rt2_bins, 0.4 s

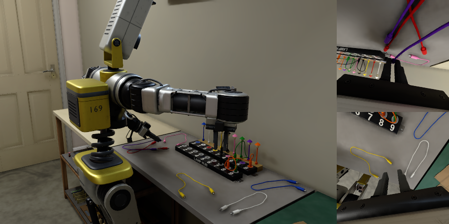R 355 -263 195, 0 0 -100, 59 -81 0, 25. L 388 270 56, 75 -27 -61, 34 94 0, 10. Base. Camera -415 -1078 643, 53 81 -27, 84 -55 -1

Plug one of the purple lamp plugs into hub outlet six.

0 128 128 128 128 128 128 198 122 88 153 136 154 176 255 128 128 128
